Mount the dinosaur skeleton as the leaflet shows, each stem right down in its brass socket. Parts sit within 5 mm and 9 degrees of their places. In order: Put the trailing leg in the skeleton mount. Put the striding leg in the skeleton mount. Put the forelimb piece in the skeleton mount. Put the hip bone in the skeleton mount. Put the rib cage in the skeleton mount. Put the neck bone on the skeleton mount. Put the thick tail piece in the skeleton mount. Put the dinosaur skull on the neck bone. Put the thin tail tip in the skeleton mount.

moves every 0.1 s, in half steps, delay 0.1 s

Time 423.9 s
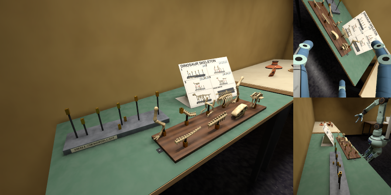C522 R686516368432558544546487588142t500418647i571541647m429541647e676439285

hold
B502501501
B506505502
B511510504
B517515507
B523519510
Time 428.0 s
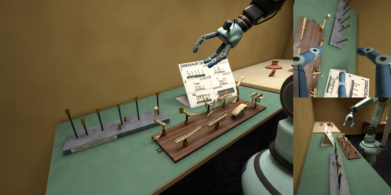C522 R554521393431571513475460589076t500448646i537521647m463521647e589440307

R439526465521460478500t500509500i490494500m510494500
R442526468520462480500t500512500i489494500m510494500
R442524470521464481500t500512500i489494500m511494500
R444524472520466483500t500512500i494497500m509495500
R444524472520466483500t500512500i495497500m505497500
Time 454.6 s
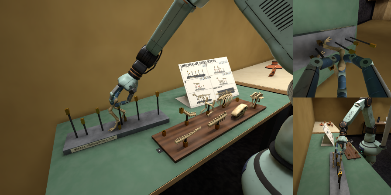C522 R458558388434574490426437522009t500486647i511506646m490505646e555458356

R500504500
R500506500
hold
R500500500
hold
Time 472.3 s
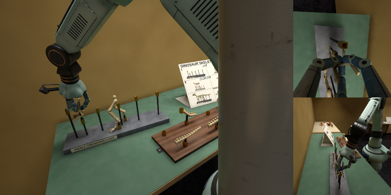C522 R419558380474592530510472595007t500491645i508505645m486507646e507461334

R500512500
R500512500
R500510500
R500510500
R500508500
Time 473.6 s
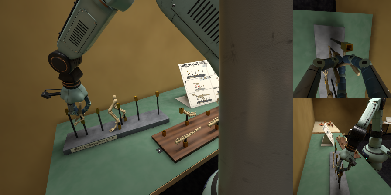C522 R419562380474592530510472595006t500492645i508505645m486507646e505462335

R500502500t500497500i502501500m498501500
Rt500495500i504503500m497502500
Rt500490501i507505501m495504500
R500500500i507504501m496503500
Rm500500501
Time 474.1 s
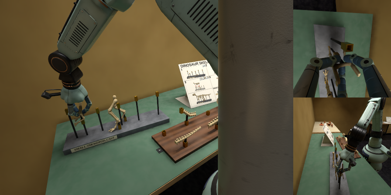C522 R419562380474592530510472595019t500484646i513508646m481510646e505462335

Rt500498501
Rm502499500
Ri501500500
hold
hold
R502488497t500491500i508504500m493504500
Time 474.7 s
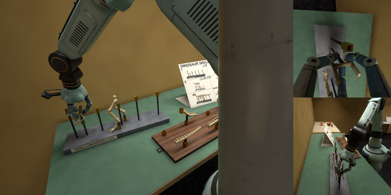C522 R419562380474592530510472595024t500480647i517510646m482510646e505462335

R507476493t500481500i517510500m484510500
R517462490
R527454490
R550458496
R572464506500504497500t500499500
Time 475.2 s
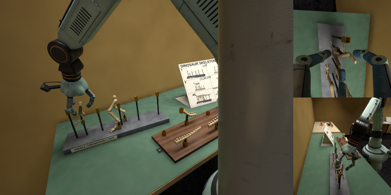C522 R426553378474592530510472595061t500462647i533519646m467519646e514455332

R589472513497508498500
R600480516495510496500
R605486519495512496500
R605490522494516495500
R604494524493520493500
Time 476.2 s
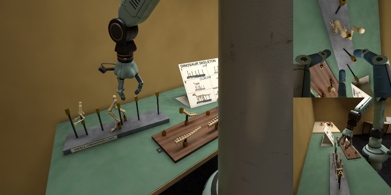C522 R484547389491597523541482589062t500461647i534520646m466520646e544442325

R604504526491526491500
R604504526491526491500
R606504528491526491500
R605504529490526493500
R603506528490526493500
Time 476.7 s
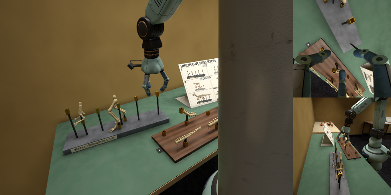C522 R510548395500599516559487580062t500461647i534520646m466520646e549441323

R606506528491528491500
R606506528491526491500
R606508528491526491500
R605510529491526491500
R605510529491526491500
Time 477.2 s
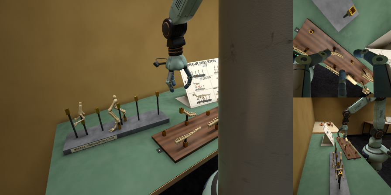C522 R538550402509599506576489564062t500461647i534520646m466520646e551442327

R606510528491526491500
R606510528490526493500
R608510529490526493500
R605512529491526491500
R606514528491526491500
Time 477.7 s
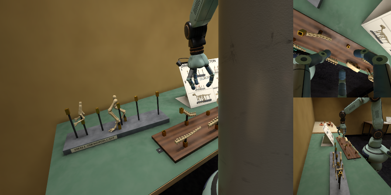C522 R569553410514599493590490542062t500461647i534520646m466520646e554445339

R606514528491526491500
R606514528491526491500
R608514529491524491500
R606516528490524493500
R604516526490524493500
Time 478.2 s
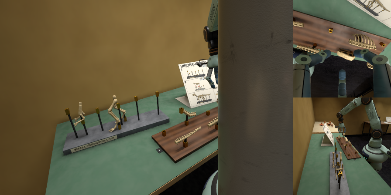C522 R595556416517597482597488523062t500461647i534520646m466520646e564453355

R606518528491524491500
R604518526493520493500
R603520525495516494500
R602520523496514495500
R596522521498510496500
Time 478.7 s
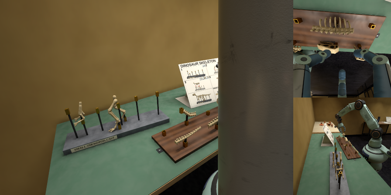C522 R623561423517595472599484506062t500461647i534520646m466520646e579466369

R586522518497506498500
R569522513
R555522510500502497500
R539520504
R524518500
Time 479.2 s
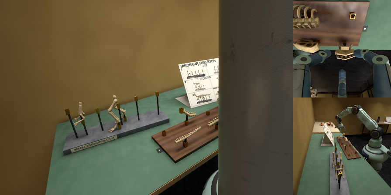C522 R642567426517594470599483502062t500461647i534520646m466520646e590477375

R510510500
hold
hold
R502512494
R505526489
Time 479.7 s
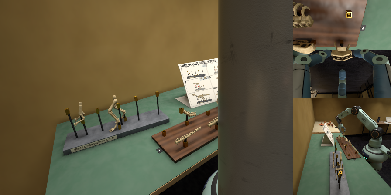C522 R643570425517594470598483502062t500461647i534520646m466520646e591478375

R508528489
R507526490502500501500
R506522492
R504520491
R503518492
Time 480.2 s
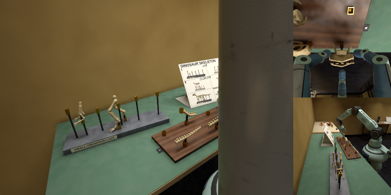C522 R644576423517594471599483502062t500461647i534520646m466520646e592479376

R504514495
R502510497
R501506498
hold
Rt500506500i495497500m505497500
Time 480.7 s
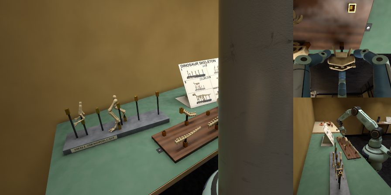C522 R645578422517594471599483502062t500461647i534520646m466520646e593480376

Rt500512500i490494500m510494500
Rt500512500i490494500m510494500
Rt500506500i492495500m505497500
Rt500504500i496498500m499500500
Rt500503499m503498499
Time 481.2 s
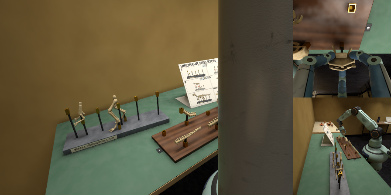C522 R645578422517594471599483502041t500473647i524513647m473516647e593480376

Rt500507497i494497497m509495497
Rt500510496i490495495m514492495
Rt500510496i489494495m514491494
Ri490496497
R500500500
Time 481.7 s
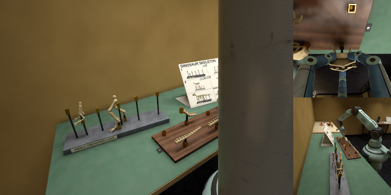C522 R645578422517594471599483502036t500476646i521510645m476516646e593480376

Ri491498497
hold
hold
R500490500
R500482500
R500474500t500509497i490498497m512490495
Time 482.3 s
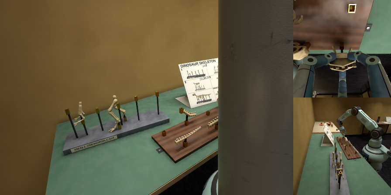C522 R645577422517594471599483502036t500476646i521510645m476516646e592479375

R498468499
R494460498
R484458498
R461460496
R434464492
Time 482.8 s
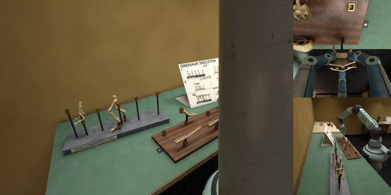C522 R642567422517594471599483502035t500476646i521511645m475515646e589473372

R415468490
R404468489500502500500
R399470489
R397472489499502502500
R397476489499504502500
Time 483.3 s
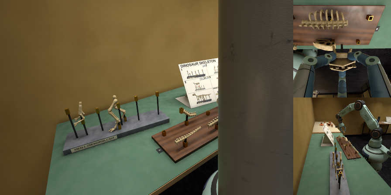C522 R618559419517594471598483502035t500476646i521511645m475515646e574461365

R397478489
R397478489499502502500
R397478489499504502500
R395478488
R395480488499504502500
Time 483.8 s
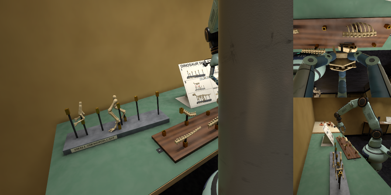C522 R589552416517594470598482499035t500476646i521511645m475515646e561455358

R393480487
R395480488499504502500
R395482488
R394482490
R394484490500504503500
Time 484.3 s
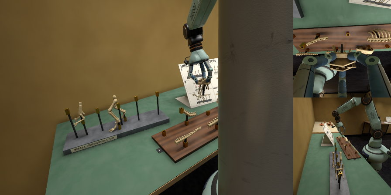C522 R558547412516594470598482497035t500476646i521511645m475515646e552452352

R395484488
R395484488499504502500
R395484488
R392486488499502502500
R395486488499504502500
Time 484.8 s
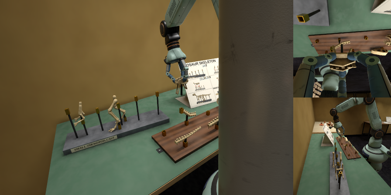C522 R532543409515594470598482494035t500476646i521511645m475515646e543452350

R393488487
R395488488499504502500
R395488488
R393488487
R395492488500504503500
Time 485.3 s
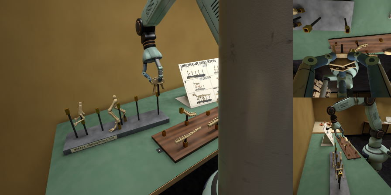C522 R501539404515594469598482492035t500476646i521511645m475515646e533456352

R392492488
R395494488499502502500
R398496487499502502500
R403498487
R412502488
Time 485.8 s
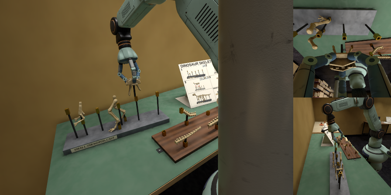C522 R475537401513594468598483490035t500476646i521511645m475515646e519464356

R427506491
R443512493
R464516496
R481518499
R493512500
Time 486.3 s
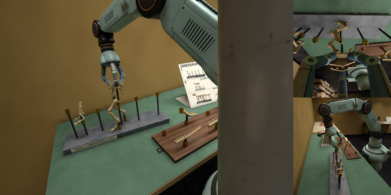C522 R459540399513594468598483490035t500476646i521511645m475515646e511472358

hold
hold
hold
R501500498501502498500i491499497
R499502494504502498500
R499504494504500498500
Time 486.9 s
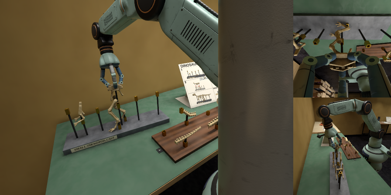C522 R459541399513594469598482489035t500476646i520511645m475515646e511471357

R500508497
R499510502
R499508502
R500508500
R501510498
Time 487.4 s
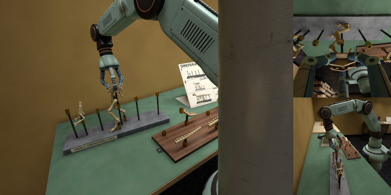C522 R458544399514594470598482489035t500476646i520511645m475515646e511472357

R500510500
R502510501
R502512501
R500512500
R500510500
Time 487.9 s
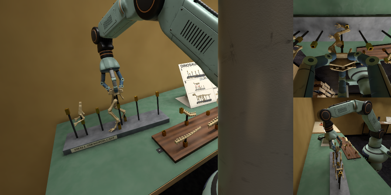C522 R459547399514594470598482489035t500476646i520511645m475515646e510472358

R500510500
R500508500
R500506500
R500504500t499509496i492498497
R500504500
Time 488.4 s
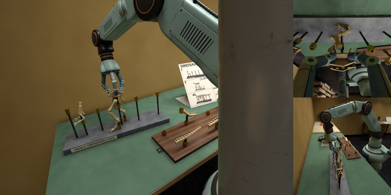C522 R459549399514594470598482489035t500476646i520511645m475515646e510472358

hold
R500500500
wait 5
Rt499508497i494498498m511492496
Rt500503499i497499499m505497499
Rt500499500i501500500m499500500
Rt500497500i502501500m498501500
Rt500495500i504503500m496502500
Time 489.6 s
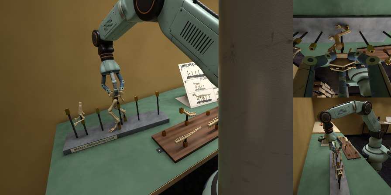C522 R459549399514594470598482489039t500474646i522511645m473516647e510473358

Rt500491500i508506500m494503499
Ri508505501m495502500
Ri505503501m499500500
hold
hold
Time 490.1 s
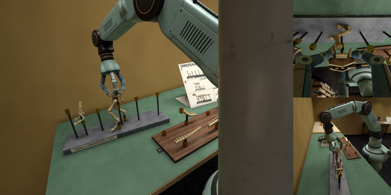C522 R459549399514594470598482489054t500466646i530517646m469518647e510473358

hold
R499490504t500489500i509506500m492505500
R499476509t500485500i514508500m487507500
R503466512i512507500
R513464517
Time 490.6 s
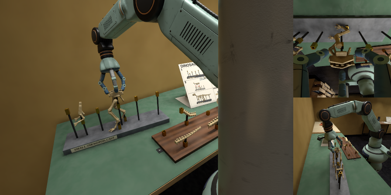C522 R459544400514594470598482489079t500452646i541524647m459524647e510473358

R535474520
R560488524
R583498526500500503500t500499501
R597504526500500507500
R604508526499498509500
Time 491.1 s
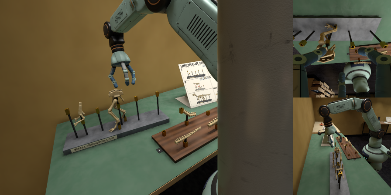C522 R476541407511595470598485489084t500450647i543525646m457525647e521465358

R608512529499498509500
R606514528499498512500
R609516527498498513500
R610518526498498513500
R608520524499496512500
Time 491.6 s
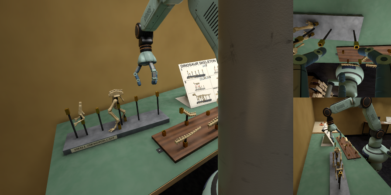C522 R505546414500595468600497491084t500450647i543525646m457525647e536459358

R608518524499496512500
R610520526499498512500
R608522524497498510500
R607524523497496510500
R608524524498496513500
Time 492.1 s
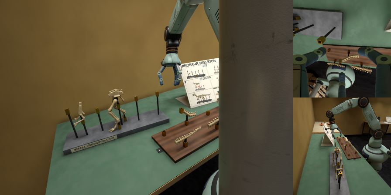C522 R537552421488593466599510494084t500450647i543525646m457525647e549459363

R607524523498498513500
R610526523499498512500
R608526522499498512500
R608528522498498513500
R605528522496496512500
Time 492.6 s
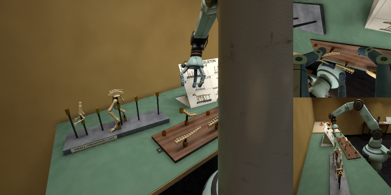C522 R563558427477590464597522495084t500450647i543525646m457525647e564466372

R608530522497496510500
R606530520499498512500
R606532518499498512500
R604534516499498509500
R597534516498498506500
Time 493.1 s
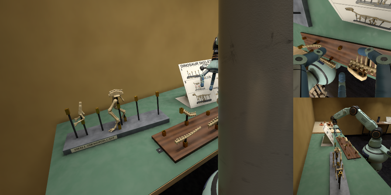C522 R592566433468587461594533496084t500450647i543525646m457525647e582482382

R585534512499500504500
R570534509500500503500
R555530506
R534526500500500500500
R517524497
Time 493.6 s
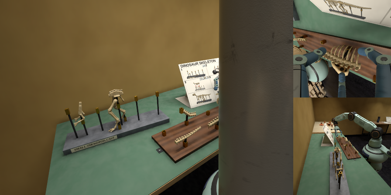C522 R609574435466585461593536496084t500450647i543525646m457525647e593497386

R507514498
R501504498
hold
hold
R495512494
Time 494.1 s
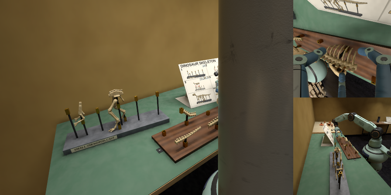C522 R610577434466585461593536496084t500450647i543525646m457525647e594497386

R491524489
R489526487
R489524487
R491522489
R493518490
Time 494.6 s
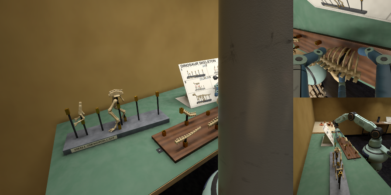C522 R607583431466585461593536496084t500450647i543525646m457525647e592495385

R493514493
R495512494
R497510498
R498506499
hold
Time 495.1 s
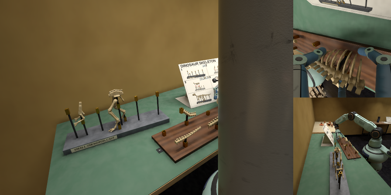C522 R606586430466585461593536496084t500450647i543525646m457525647e592495385

hold
Rt500506500i495497500m505497500
Rt500512500i490494500m511494500
Rt500512500i490494500
Rt500502499i498499500m502499500
Rt500504499i494497499m505497499
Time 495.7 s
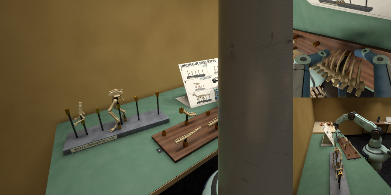C522 R606586430466585461593536496065t500460647i536520647m465520647e592495385

Rt500508498i489494498m510495498
Rt500510498i487493497m512493497
hold
Rt500512498i490497498m514491496
Ri490498498
hold
R501500498
R501492498i490499498m513490496
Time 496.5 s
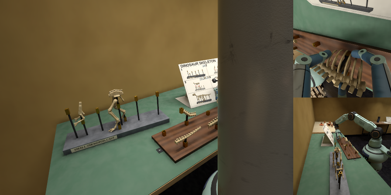C522 R606586430466585461593536496057t500463647i530516646m467519646e592495385

R503482500
R503472500
R501466498500500500500
R498458499t500510497i489498497m512489496
R491448499
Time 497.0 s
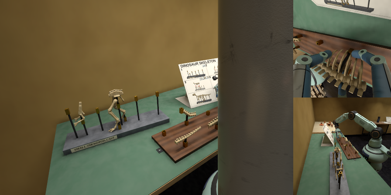C522 R606580430466585461593536496057t500464647i530517646m467520646e591491384

R472440494500496500500
R451434489499490502500
R431434482499482502500
R418434480500474500500
R409438479498464499500
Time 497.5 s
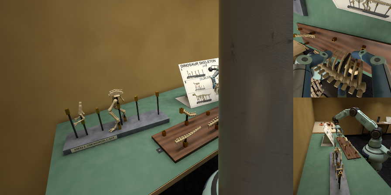C522 R592561426471585457593536509057t500464646i529518646m466519647e580477378

R405440478498456499500
R404446479497448500500i492497498
R402450478497444500500
R400452477498442499500
R400454474498442499500
